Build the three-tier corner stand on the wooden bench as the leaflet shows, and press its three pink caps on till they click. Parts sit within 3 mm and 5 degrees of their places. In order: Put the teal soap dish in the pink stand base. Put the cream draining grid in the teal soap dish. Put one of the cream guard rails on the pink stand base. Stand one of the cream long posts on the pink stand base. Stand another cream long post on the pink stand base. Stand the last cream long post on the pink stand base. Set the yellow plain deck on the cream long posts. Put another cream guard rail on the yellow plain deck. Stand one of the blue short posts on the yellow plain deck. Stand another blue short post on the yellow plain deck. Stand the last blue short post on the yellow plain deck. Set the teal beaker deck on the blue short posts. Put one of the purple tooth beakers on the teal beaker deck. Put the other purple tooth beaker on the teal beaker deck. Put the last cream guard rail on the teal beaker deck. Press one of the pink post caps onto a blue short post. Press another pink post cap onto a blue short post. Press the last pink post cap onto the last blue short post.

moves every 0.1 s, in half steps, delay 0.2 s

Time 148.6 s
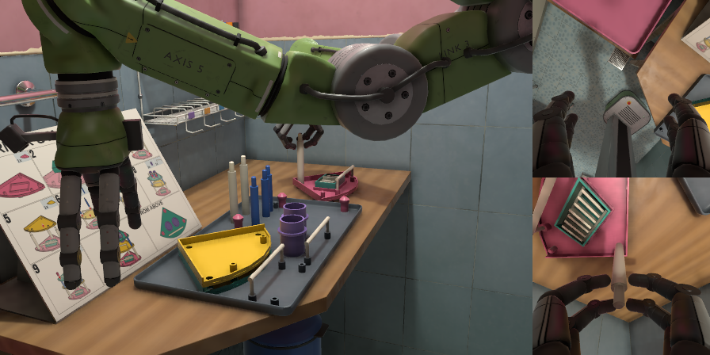C516 R519576592489596527406499467022t518479631i518517631m482514630r482486630e571516512 L455556379500600500490500600126t518574647i518426647m482426647r482574647e528517386

Rr500496501
Rt500501500
hold
R502490498
R502476498
R500458494500496500500
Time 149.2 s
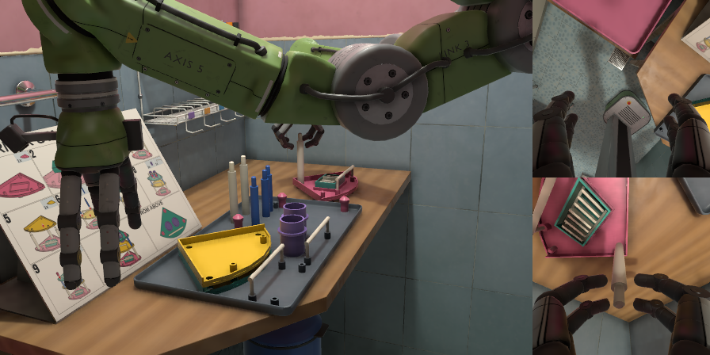C516 R519576592489596527406499467032t518476631i518524630m482523630r482476631e571516512 L455556379500600500490500600126t518574647i518426647m482426647r482574647e528517386

R495442486500490500500
R487438475500480500500e498492492
R476448457500472500500e497500486
R469464446498466500500e495506480
R465480440498462500500
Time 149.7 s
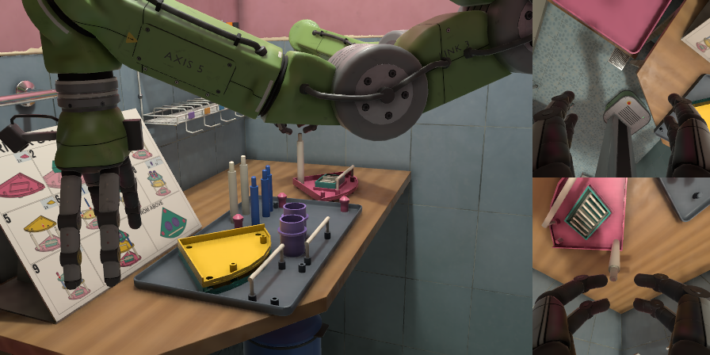C516 R517564588487596526409499458032t518476631i518524630m482523630r482476631e572514511 L455556379500600500490500600126t518574647i518426647m482426647r482574647e528517386

R465492438500460500500
R463498436500460500500
R463500438500460500500
R463500438500460500500
R465500438500462500500
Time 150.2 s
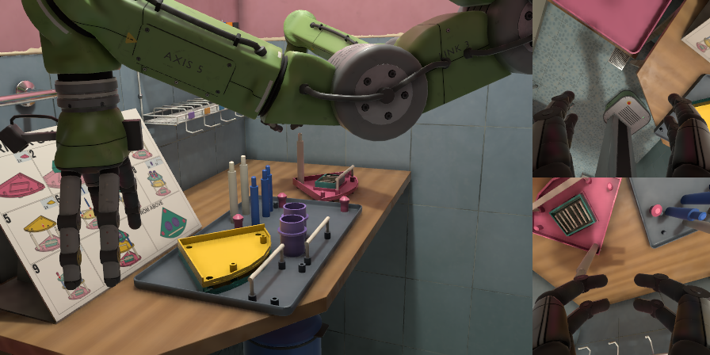C516 R507560572479595521429499430032t518476631i518524630m482523630r482476631e571517504 L455556379500600500490500600126t518574647i518426647m482426647r482574647e528517386

R465500438500462500500
R465500438498460500500
R465500438498460500500
R463500438500462500500
R465500438500462500500
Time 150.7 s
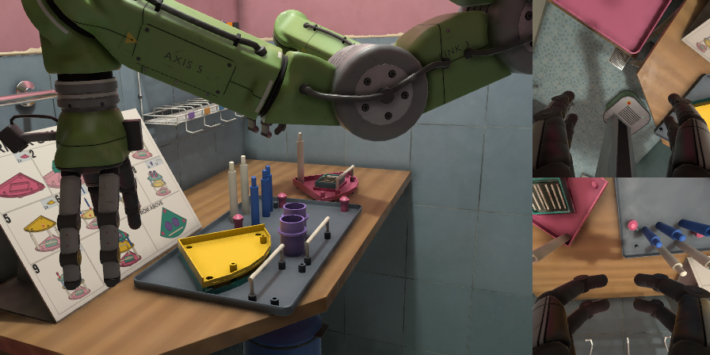C516 R497561556473596512457499410032t518476631i518524630m482523630r482476631e570519498 L455556379500600500490500600126t518574647i518426647m482426647r482574647e528517386

R465500440500462500500
R465500440500460500500
R463500438500460500500
R465500440500462502500
R465500438498462502500
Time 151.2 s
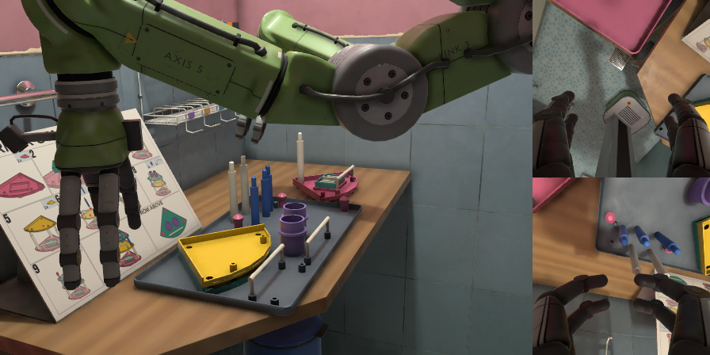C516 R487561540471596503491500400032t518476631i518524630m482523630r482476631e566519494 L455556379500600500490500600126t518574647i518426647m482426647r482574647e528517386

R465502438498462500500
R465502442500462500500
R467504446500464500500
R476510457500472502500
R487518475500484502500
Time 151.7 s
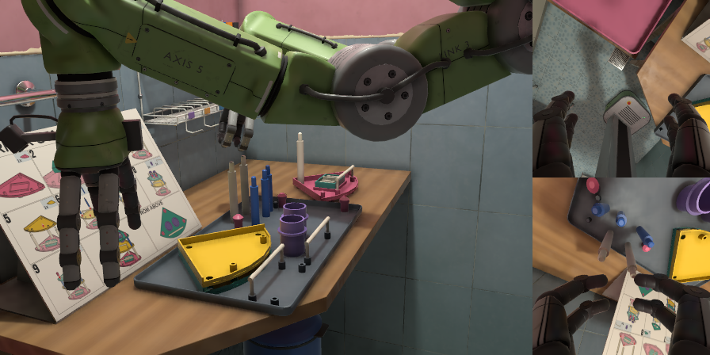C516 R477562525472596493525500403032t518476631i518524630m482523630r482476631e561518491 L455556379500600500490500600126t518574647i518426647m482426647r482574647e528517386

R497516488
R502508496500498500500
hold
hold
hold
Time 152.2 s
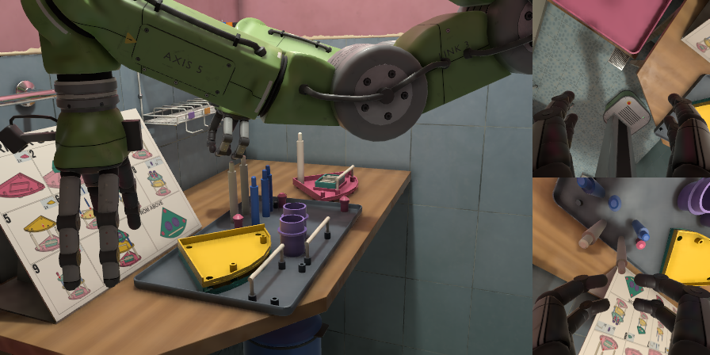C516 R475565519472596490535500406032t518476631i518524630m482523630r482476631e559519489 L455556379500600500490500600126t518574647i518426647m482426647r482574647e528517386

R502508500
R502518498498500502500
R502530498
R502536500
R502538500
R502536500
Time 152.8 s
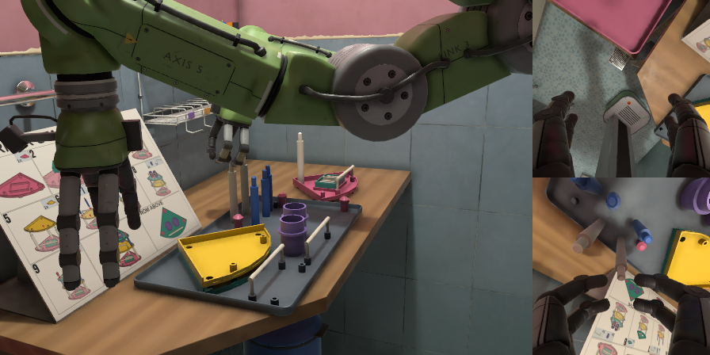C516 R474570519472595489535500406032t518476631i518524630m482523630r482476631e559520489 L455556379500600500490500600126t518574647i518426647m482426647r482574647e528517386

R502528500
R502520500
R504510500
hold
hold
